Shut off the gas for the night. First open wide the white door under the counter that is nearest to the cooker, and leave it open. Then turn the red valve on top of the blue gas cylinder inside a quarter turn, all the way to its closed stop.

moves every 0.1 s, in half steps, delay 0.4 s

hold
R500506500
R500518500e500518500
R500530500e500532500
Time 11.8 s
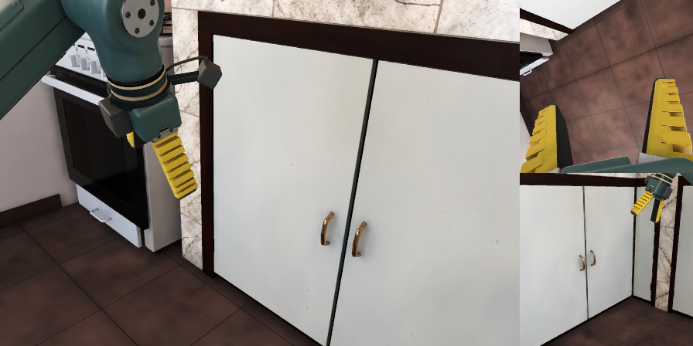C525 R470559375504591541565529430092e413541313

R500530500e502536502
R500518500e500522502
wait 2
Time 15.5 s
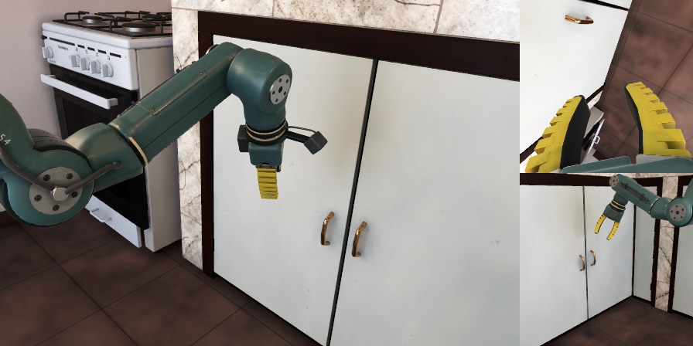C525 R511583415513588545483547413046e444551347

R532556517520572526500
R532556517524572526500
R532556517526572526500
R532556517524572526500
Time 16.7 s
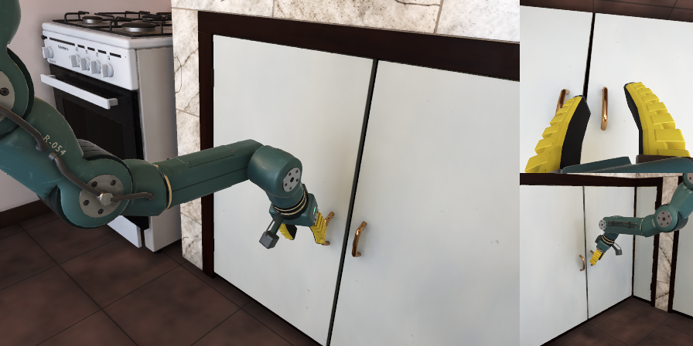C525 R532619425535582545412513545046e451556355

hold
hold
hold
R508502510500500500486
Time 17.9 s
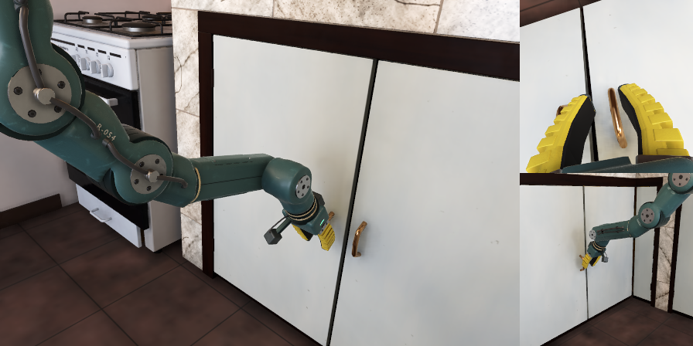C525 R542627437538582543426500567033e464554370

hold
hold
R500500500500500500467
hold
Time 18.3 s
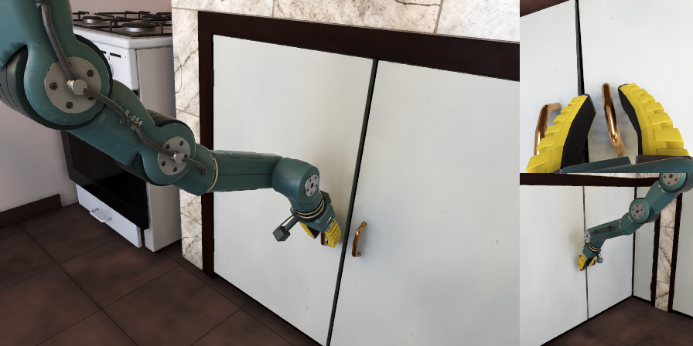C525 R545629441538582543426500567033e468552375

hold
hold
hold
hold
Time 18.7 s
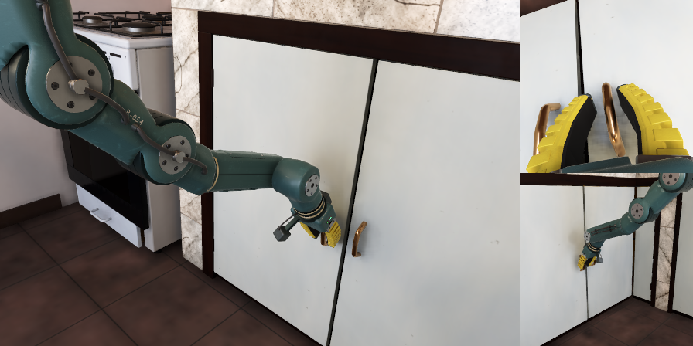C525 R545629441538582543426500567025e468551375

hold
hold
R500500494
R494500488500504498500
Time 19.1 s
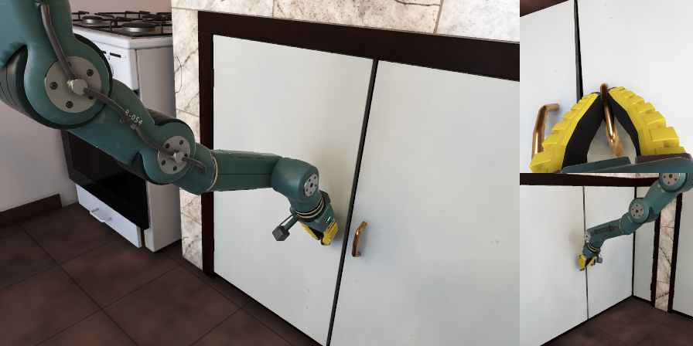C525 R544629441538582543425500567005e468551375

R486500482500506498500
R478502474500508500500
R463502459500512502500
R451502451500516500500
R447502451500518500500
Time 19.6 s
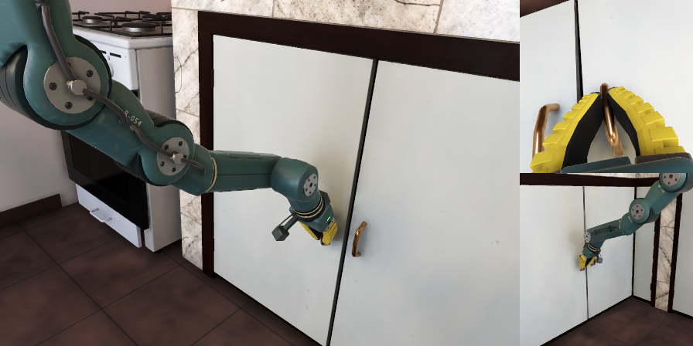C525 R544629441539582542426500567005e467552374

R443502451500522500500
R429502447500526500500
R413502443500528500500
R403502444498530500500
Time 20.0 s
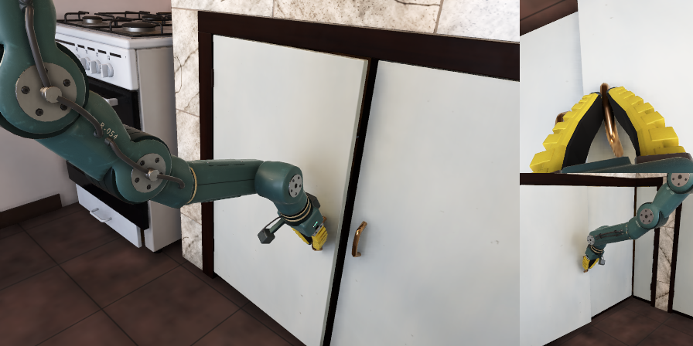C525 R537629435542582539432500574005e459556367

R401502450498530500500
R399502458500530500500
R397502462500532502500
R392502470500532502500
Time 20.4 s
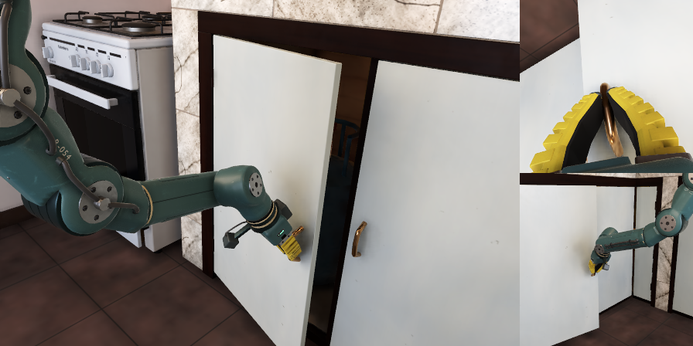C525 R519629423550582529450500586005e444560349

R392502474500532500500
R390502482500532500500
R388502488500532502500
R388502496500532502500
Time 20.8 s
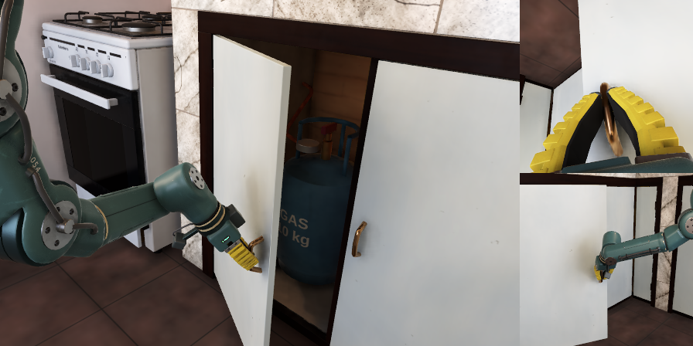C525 R496629414555582516471500596004e442559337

R388502502500532502500
R388502508500530502500
R388502516500530502500
R392502522500530502500
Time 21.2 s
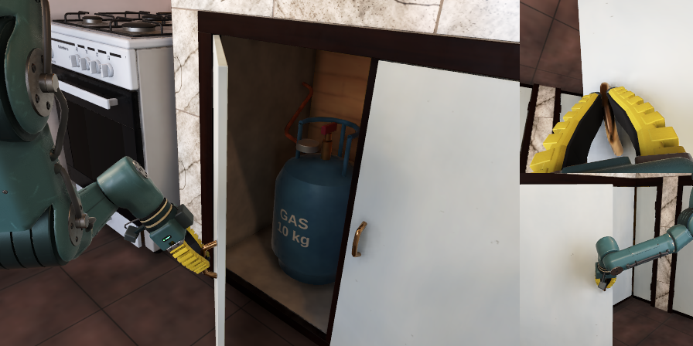C525 R475629412558582505491500600005e445560338

R394502526500530502500
R401502532500530500500
R409502535500528500500
R423502533500522502500
